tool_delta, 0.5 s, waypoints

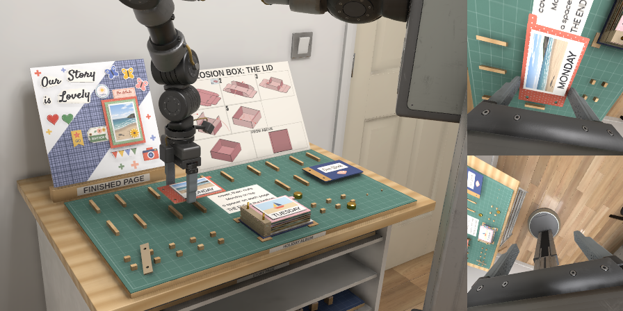R 604 130 1012, 0 100 0, 95 0 -30, 110. L -106 527 1119, 0 100 0, 54 0 -84, 93. Base. Camera 1448, 1 37 93, 100 -3 0

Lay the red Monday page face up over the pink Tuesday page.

R500500500 L610607484500500499494 B500500500
